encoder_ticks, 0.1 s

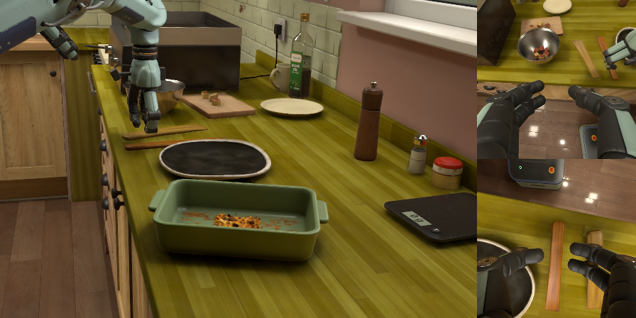R joints -31 71 19 55 -60 87 -61, 609 209 50, 0 0 -100, -1 100 0, 40, tips 0 -32 158, 15 30 160, -15 30 160. L joints 25 -11 -9 131 13 22 27, 468 471 205, 62 0 -79, 0 -100 0, 42, tips 0 33 177, 15 -31 178, -15 -32 178. Torso joints 542. Camera 266 -1147 471, 38 86 -33, 92 -39 4
1699,2855,2259,2672,1365,3036,1352,40,0,-32,158,15,30,160,-15,30,160,2333,1926,1944,3536,2194,2296,2360,42,0,33,177,15,-31,178,-15,-32,178,542

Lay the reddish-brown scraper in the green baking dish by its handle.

1700,2862,2258,2663,1365,3036,1349,40,0,-32,159,15,31,160,-15,31,160,2333,1926,1944,3536,2195,2296,2359,43,0,34,177,15,-31,178,-15,-32,178,542
